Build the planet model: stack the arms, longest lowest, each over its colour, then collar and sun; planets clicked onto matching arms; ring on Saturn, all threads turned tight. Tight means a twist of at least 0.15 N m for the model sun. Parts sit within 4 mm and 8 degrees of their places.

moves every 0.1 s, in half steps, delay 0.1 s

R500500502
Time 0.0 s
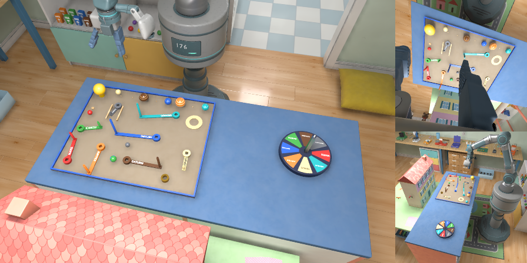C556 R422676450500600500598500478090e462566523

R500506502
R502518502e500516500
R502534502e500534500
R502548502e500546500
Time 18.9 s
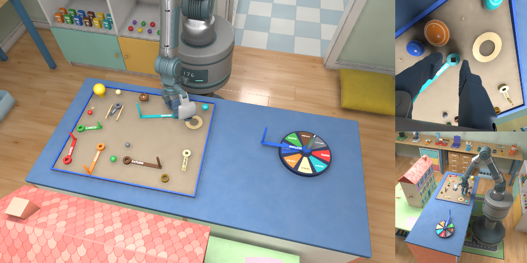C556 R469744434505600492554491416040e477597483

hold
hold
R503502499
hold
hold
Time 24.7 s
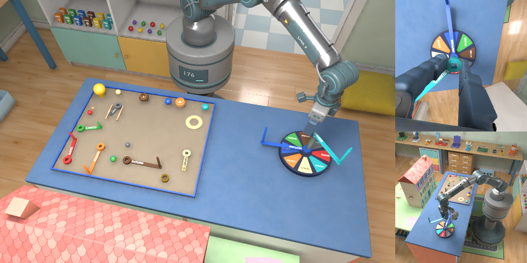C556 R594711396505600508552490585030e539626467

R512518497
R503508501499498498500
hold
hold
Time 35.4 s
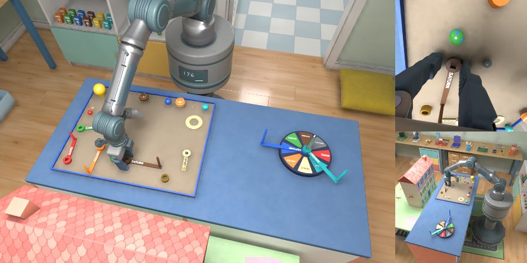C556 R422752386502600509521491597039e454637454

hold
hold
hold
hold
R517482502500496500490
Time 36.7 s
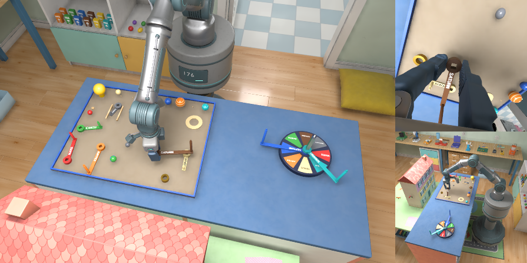C556 R454739388499600509492490599030e471622458

R610472504500472500500
R610472505500472500500
R611472505500470498500
R610472504500470498500
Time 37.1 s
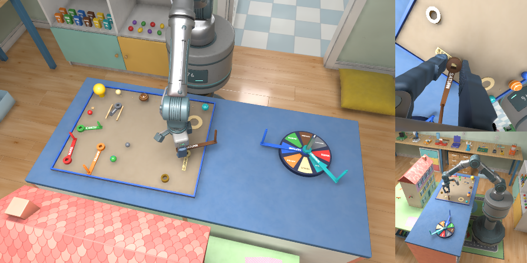C556 R476733388496600509472490595030e483616460

R609472506501472498500
R609472506501472498500
R609472505501472498500
R609472504500472500500
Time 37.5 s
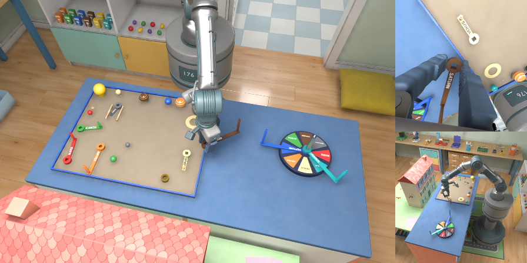C556 R499727389495600508452490587030e495613463

R609472505498470499500
R609472506499470497500
R609474505501472498500
R609474504501472498500
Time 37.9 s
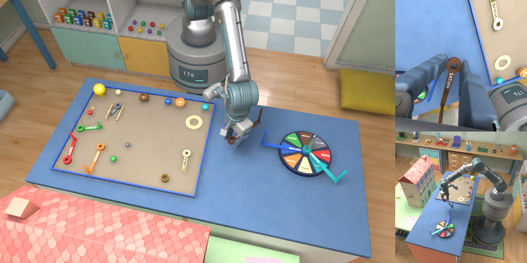C556 R522721390493600507435490575030e506611466

R610472505500472500500
R608472506499472499500
R609472504499470499500
R607472506500470497500
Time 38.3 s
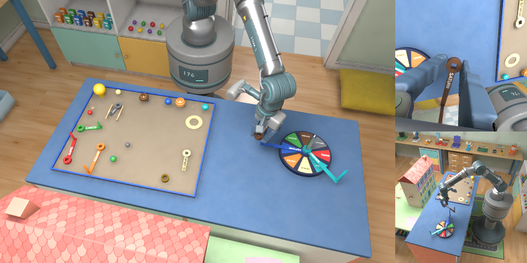C556 R544716390492599506421490561030e517613467

R609472505500472497500
R608472506501472497500
R609474506500472500500
R609476505500470500500
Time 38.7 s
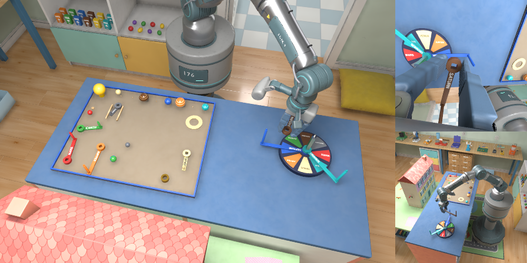C556 R567710391491599504410490543030e528618468

R606484505499472498500
R593508505499476498500
R573532504499480498500
R545546503499488498500
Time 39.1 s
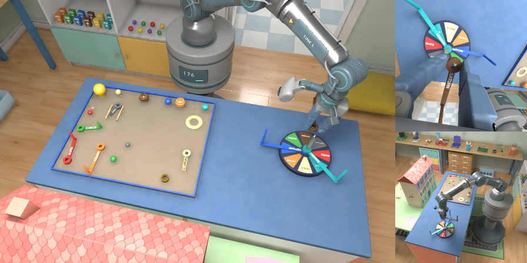C556 R588709392490599503404490525030e539627467

R519540501499494498500
R502524501
R499508502
hold
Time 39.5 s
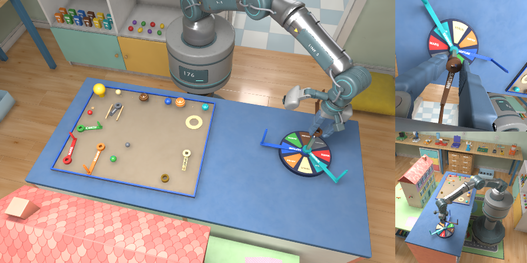C556 R592716391490600502403490521030e544634465

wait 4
R497500503
hold
R497500503
hold
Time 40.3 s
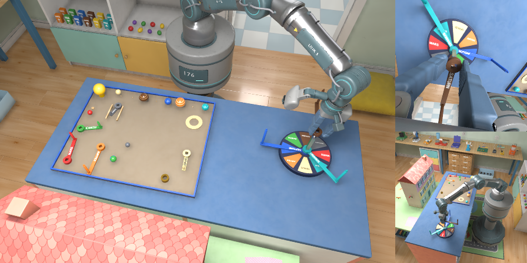C556 R592715392490600502403490521030e543633466

hold
R499510502
R499520504500500502500
R499526504
R499522502
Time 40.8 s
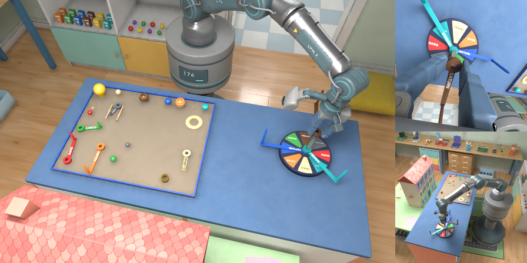C556 R592717392490599502403490521030e544634465

R497522503
R497522503
R499524502
R499524502
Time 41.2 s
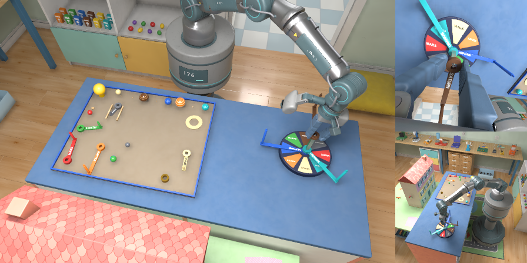C556 R592722392490599502403489521030e544635465

R499530502
R496540501
R496552501
R496560501
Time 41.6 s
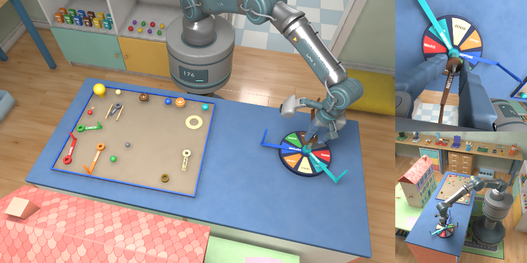C556 R592728392490599502403490521030e545637464

R496558501
R496552501
R496538501
R496526501
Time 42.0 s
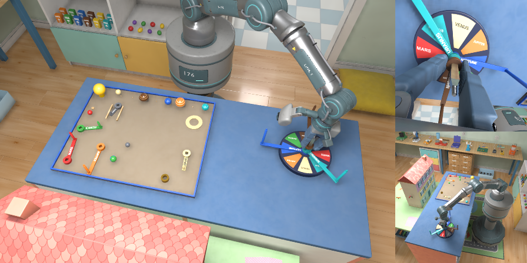C556 R592740392490599502403489521030e546642462

hold
hold
hold
R496502501500500500510
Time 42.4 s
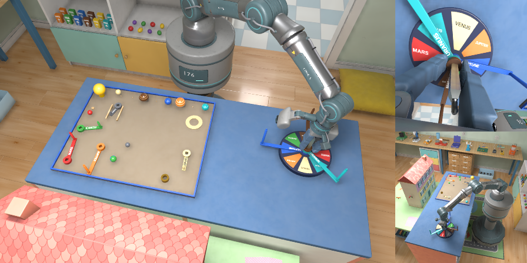C556 R592743392490599502403490521030e547644462

hold
hold
hold
R500498502
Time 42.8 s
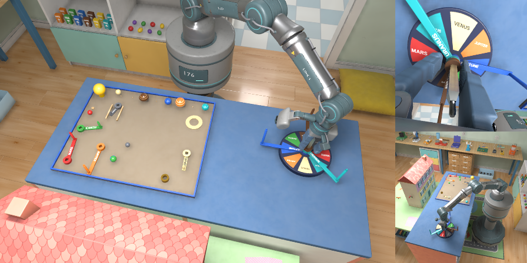C556 R592743392490599503403489521040e546644461

R497494503
R495492503
R495494503
hold
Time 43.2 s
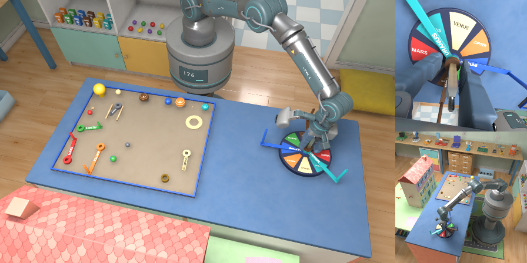C556 R591742392490599502403489521040e546643462

hold
hold
R499474502
R499444502
R499412502
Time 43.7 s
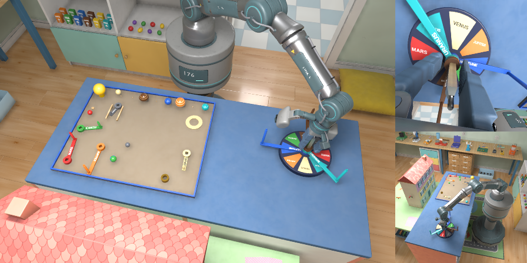C556 R591741392490599503403489521040e546642462

R497398503
R482392502500506500500
R462400503500516500500
R429434504500532502500
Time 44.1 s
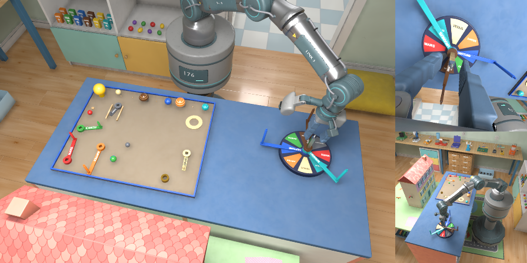C556 R589718392490599502403490524040e541630466

R404470505501542502500
R388502507500548500500
R384514507500550500500
R384522506500552500500
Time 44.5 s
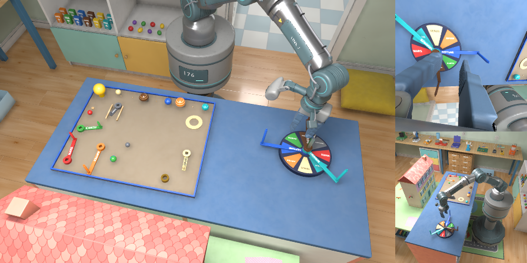C556 R573712393491599505413490547040e532621468

R384522505501550502500
R385520506501550502500
R387520507500550500500
R387522506500550500500
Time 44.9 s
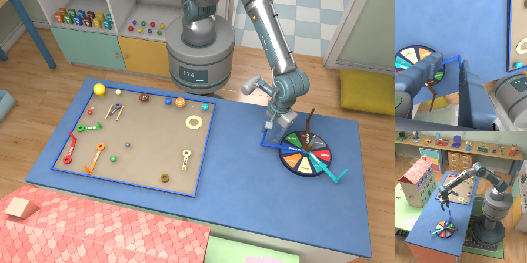C556 R549717393493599508435489576040e520614468

R386522505500550500500
R385522505501550503500
R386520507499550502500
R387520505499548502500
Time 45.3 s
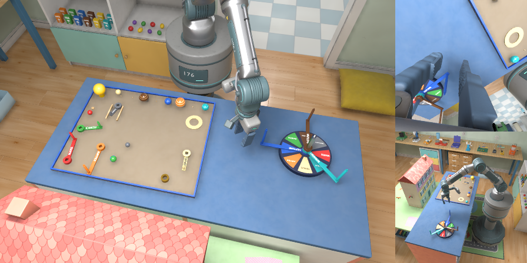C556 R526721394497599510467490594040e508610468

R386522504500548500500
R386522504500550500500
R386522506500550502500
R386522506500550502500
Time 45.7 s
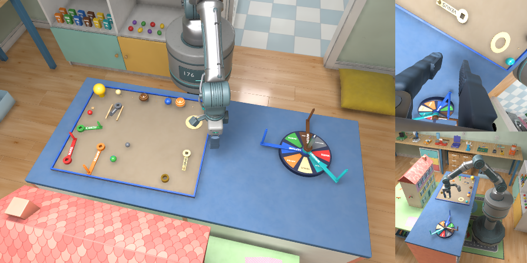C556 R502726395501599510501490599040e496609467

R388522505500550502500
R388522504500550502500
R388522505499550503500
R387522505498550501500
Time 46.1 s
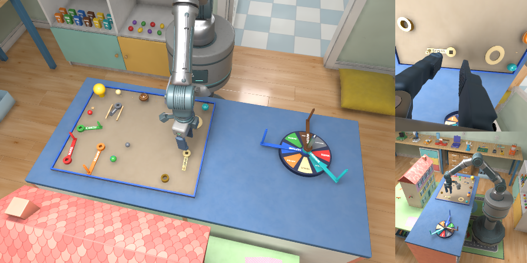C556 R476730396504599510541489591040e481611466

R386520504498548501500
R387522503501548502500
R387522503500550503500
R388522504499550501500
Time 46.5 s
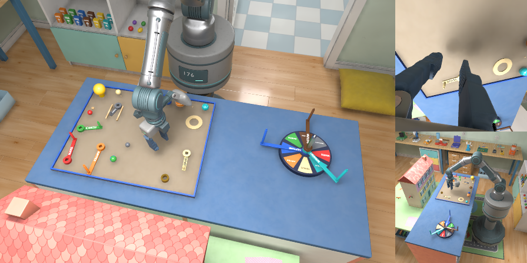C556 R455734396507599508567490574040e471614465

R387520505499550502500
R386522504499550502500
R386522504499550502500
R387522504499550502500
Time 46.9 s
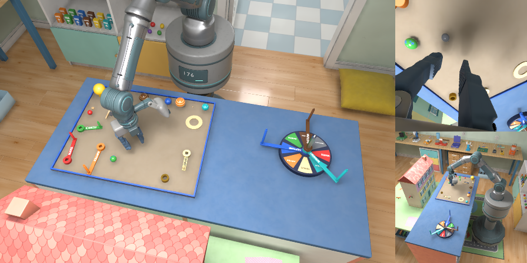C556 R432738396509599504589490545040e458620464

R390522504499548502500
R396520503499546502500
R406518503500542502500
R427514503500532502500
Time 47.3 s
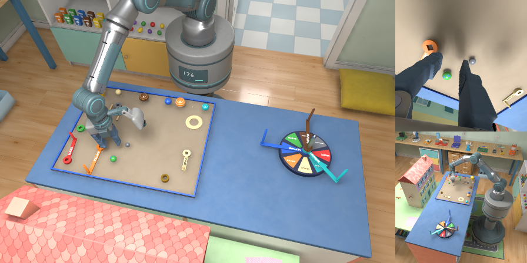C556 R409743397510599501599490512040e445628465

R452512503500522502500
R476506501
hold
hold
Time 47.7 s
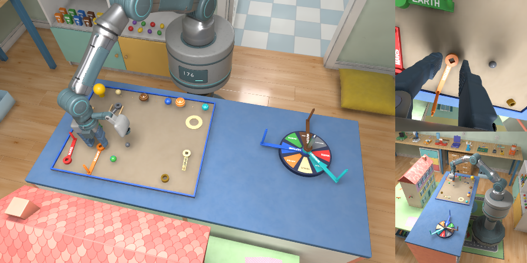C556 R397745397510600500599490494040e439634465

hold
R502500502500500500500
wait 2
R502500500
hold
R502510500
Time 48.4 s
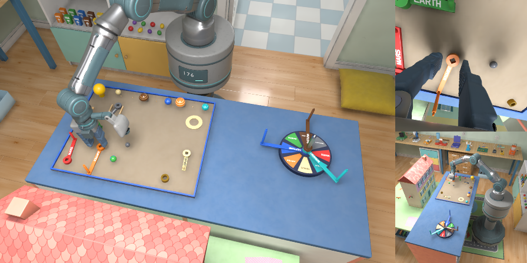C556 R397745397510600500599490495040e439634465

R500526502
R500536502
R500534502
R500522502
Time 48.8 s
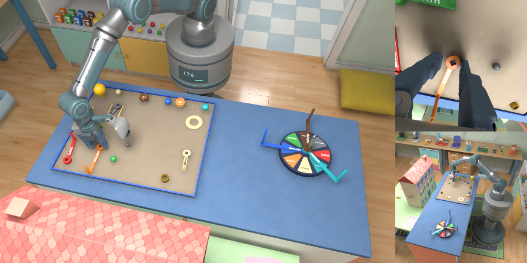C556 R397749397510600500599490495040e438636464

R500510502
hold
hold
R502502502500500500483
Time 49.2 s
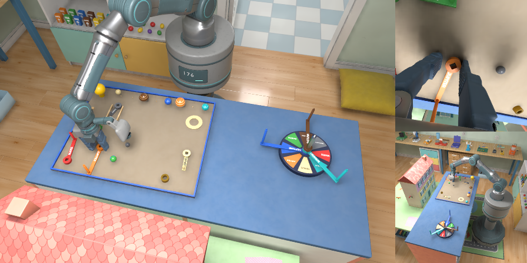C556 R397752397510600500599490495040e437638463

hold
hold
hold
hold
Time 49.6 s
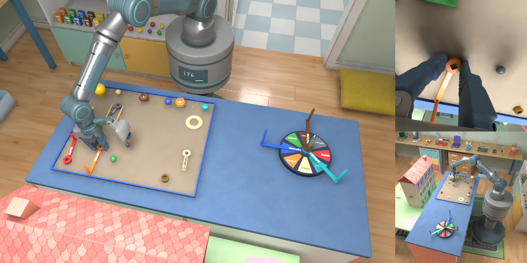C556 R397752397510600500599490495031e437638463

hold
R500500500498500500490
hold
hold
R502500502
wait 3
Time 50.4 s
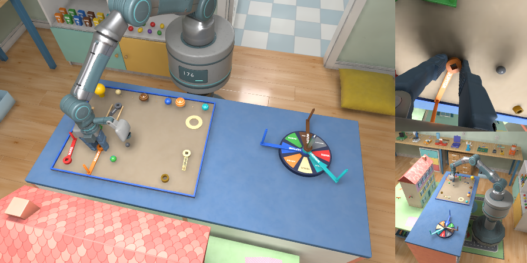C556 R397752397510600499599490495030e437638463

hold
hold
R504500500
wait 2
R502500502
hold
R502496502
R508476501500502500500
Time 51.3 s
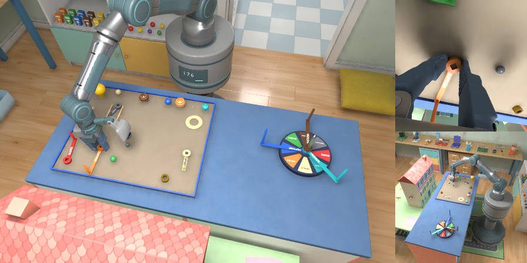C556 R397752397510600499599490495030e438637463

R520452500
R548438498500506502500
R578442497502508500500
R602458496502510500500
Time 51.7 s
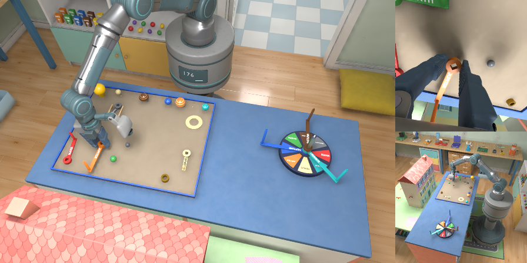C556 R401744397509600499599491492030e441631465

R610474498500512500500
R617484497500514500500
R617484496500514498500
R615484495500512498500
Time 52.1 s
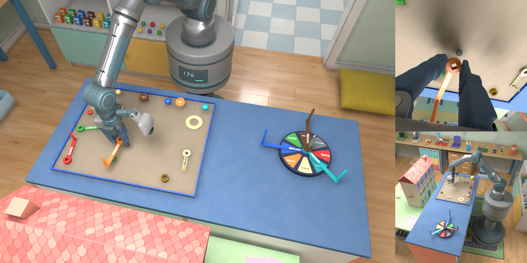C556 R423737396508600498598491484030e454620466

R614484497500512498500
R616484496500512500500
R616484495500512500500
R615484495499512498500
